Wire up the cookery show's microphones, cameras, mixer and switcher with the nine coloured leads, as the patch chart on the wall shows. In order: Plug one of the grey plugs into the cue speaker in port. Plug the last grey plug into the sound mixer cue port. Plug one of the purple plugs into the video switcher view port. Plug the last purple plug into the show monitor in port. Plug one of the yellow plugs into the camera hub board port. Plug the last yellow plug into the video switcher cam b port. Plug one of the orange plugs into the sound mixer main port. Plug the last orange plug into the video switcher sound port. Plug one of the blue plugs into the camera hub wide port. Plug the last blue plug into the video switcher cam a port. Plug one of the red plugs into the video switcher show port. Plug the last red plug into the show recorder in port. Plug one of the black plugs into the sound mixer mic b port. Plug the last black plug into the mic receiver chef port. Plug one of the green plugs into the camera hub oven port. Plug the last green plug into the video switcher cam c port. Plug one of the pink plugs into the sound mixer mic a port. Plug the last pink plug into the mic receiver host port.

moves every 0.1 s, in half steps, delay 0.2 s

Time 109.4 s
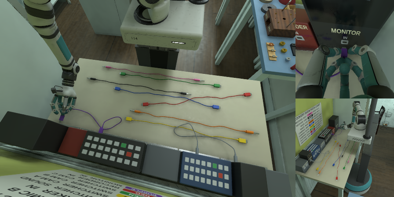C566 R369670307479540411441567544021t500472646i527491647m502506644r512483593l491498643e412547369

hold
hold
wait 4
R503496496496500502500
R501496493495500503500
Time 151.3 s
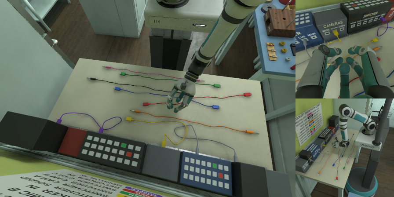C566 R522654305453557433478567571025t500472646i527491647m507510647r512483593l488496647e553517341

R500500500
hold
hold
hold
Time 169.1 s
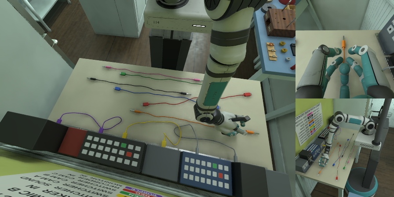C566 R600673282580557483442566453025t500472646i527491647m507510647r512483593l488496647e541541325

R498498501
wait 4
R497496504
hold
hold
hold
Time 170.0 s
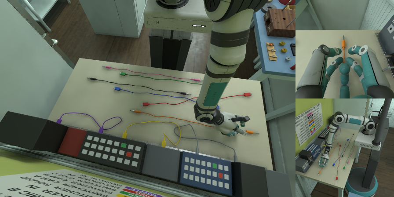C566 R600673282580557483442566453025t500472646i527491647m507510647r512483593l488496647e541541325

R507498501
R521500500
R536504499
R546508497
R544516496
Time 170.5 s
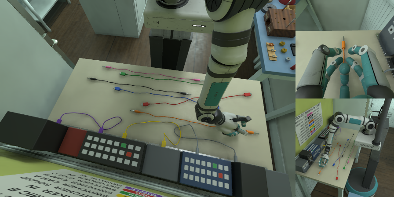C566 R603673281580557483442566453025t500472646i527491647m507510647r512483593l488496647e544542326

R535522497
R521524500
R510520501
R503514501
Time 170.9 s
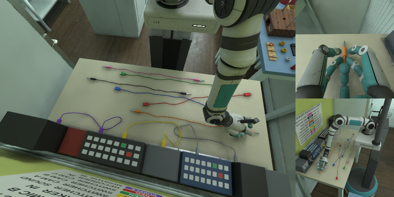C566 R612678280580557483442566453025t500472646i527491647m507510647r512483593l488496647e549547326

R501506502
R499502503
Rm500502500l499502499
Rm500503501l498503499
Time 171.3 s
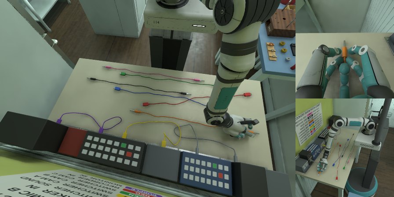C566 R613680280580557482442566453024t500472646i527491647m507509646r512483593l489495647e550549326

Rm499504501l497504499
Rm499505502l496504500
Rm490490491l513506491
Rl513505491
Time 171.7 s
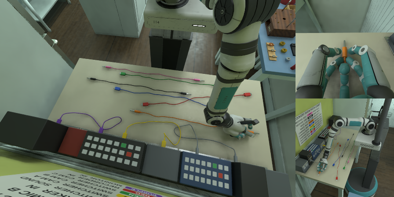C566 R613680280580557482442566453024t500472646i527491647m507509646r512483593l489497645e550549326

Rm492491492l511503493
Rm492493494l509504494
hold
hold
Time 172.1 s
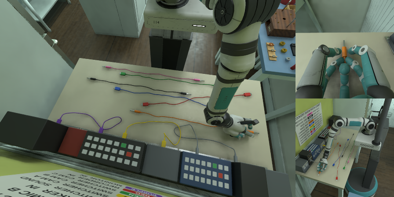C566 R613681280580558482442566453023t500472646i527491647m506506644r512483592l492497643e550549326

hold
Rm491494494
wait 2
R499492503
R499484503
R496468502500502500500
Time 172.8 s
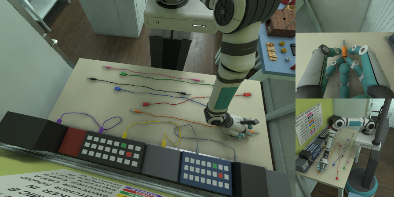C566 R613680280580558483442566453023t500472646i527491647m506506644r512483592l492497643e550549326

R490454503500504500500
R479450503500512500500
R466454505500520500500
R453464506500528500500
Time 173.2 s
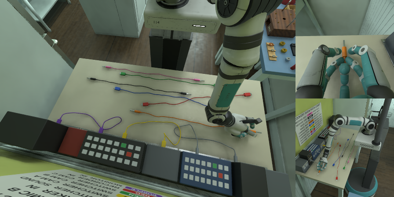C566 R611674280579558481441566454023t500472646i527491647m506506644r512483593l492497643e549541328

R444476506500536500500
R439480506499538498500
R439480506499538498500
R439482506500538500500
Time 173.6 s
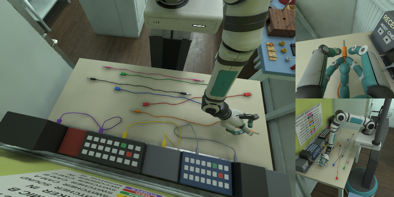C566 R601667280573558463432566469023t500472646i527491647m506506644r512483593l492497643e546532330

R440482508500538500500
R439480506498538501500
R439482506498538501500
R441484505500540500500
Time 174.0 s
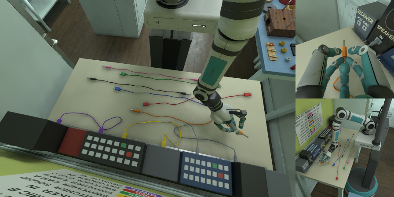C566 R588663281560558444426567489023t500472646i527491647m506506644r512483593l492497643e545526332

R441490505500540500500
R441494505498538501500
R443498504498538501500
R443502504500538500500
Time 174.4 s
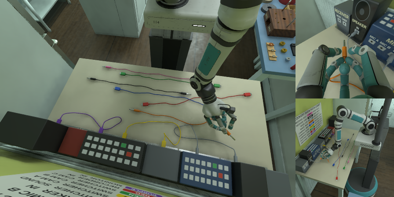C566 R574661281542558430426566511023t500472646i527491647m506506644r512483593l492497643e545523334

R443504504500540500500
R441504505500540500500
R443504504500538500500
R442504502498538501500
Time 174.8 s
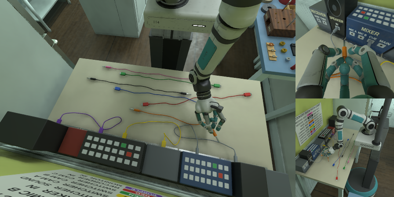C566 R561662281520558421432566531023t500472646i527491647m506506644r512483593l492497643e547524334

R442504502498538501500
R447504500500536500500
R452506497500534500500
R462510489501526502500
